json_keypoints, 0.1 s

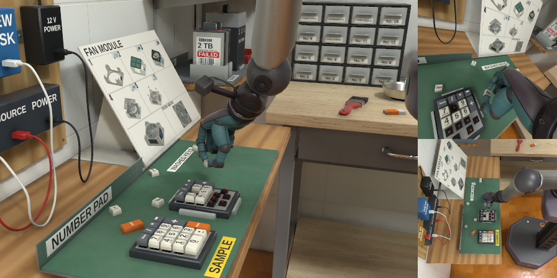R 494 64 57, 11 16 -98, 81 -58 0, 6, tips 18 31 106, 18 60 108, 7 43 70, -10 41 62, -21 39 57. Base. Camera 106 791 398, 44 -83 -33, -88 -47 1
{"arm": {"points": [481.2, 44.5, 175.2, 483.9, 71.2, 57.5, 504.8, 56.2, 57.4], "thumb": [17.7, 30.9, 106.3], "index": [18.1, 59.8, 108.0], "middle": [6.6, 43.4, 70.1], "ring": [-9.7, 41.1, 62.2], "little": [-21.4, 39.2, 56.6]}, "base": [0.0, 0.0, 0.000]}

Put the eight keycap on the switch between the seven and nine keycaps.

{"arm": {"points": [470.1, 71.9, 173.0, 479.5, 94.8, 54.9, 495.1, 77.1, 55.1], "thumb": [17.5, 31.9, 105.4], "index": [18.4, 58.1, 107.6], "middle": [6.6, 43.5, 70.0], "ring": [-9.7, 41.3, 62.2], "little": [-21.0, 39.2, 56.9]}, "base": [0.0, -0.1, 0.000]}
